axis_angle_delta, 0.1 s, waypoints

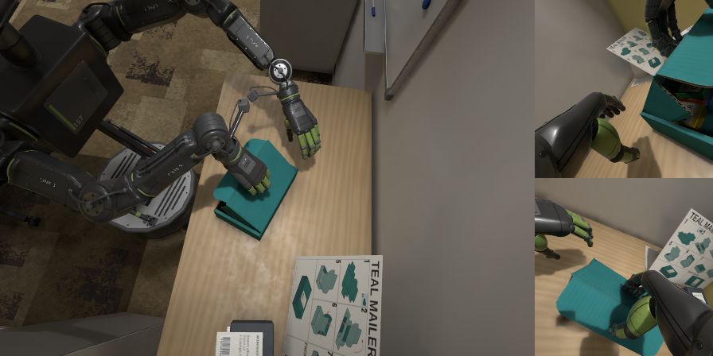R 612 -1 962, -19 13 -97, 97 -11 -20, 66, tips 15 7 124, 21 87 125, 4 89 125, -12 85 121, -28 84 109. L 705 160 908, 28 -26 -93, -72 59 -38, 76, tips 15 -2 124, 21 -92 126, 4 -92 125, -12 -93 121, -27 -94 108. Base. Camera 747 -278 1689, -11 36 -93, 93 38 4

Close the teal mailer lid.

right position: 0.0 0.1 -0.1; rotation: -0.41 0.81 -0.42 0.1; gripper: 6.3; thumb: 0.0 0.1 0.0; index: 0.0 -0.1 0.0; middle: 0.0 -0.2 0.0; ring: 0.0 -0.1 0.0; little: 0.0 0.1 0.0
left position: 1.3 -3.0 -1.8; rotation: 0.23 0.15 -0.96 9.2; gripper: 8.0; thumb: 0.0 0.3 0.0; index: 0.0 -0.2 0.0; middle: 0.0 -0.2 0.0; ring: 0.0 -0.2 0.0; little: 0.0 -0.2 -0.1
base: 0.0 0.0 0.0
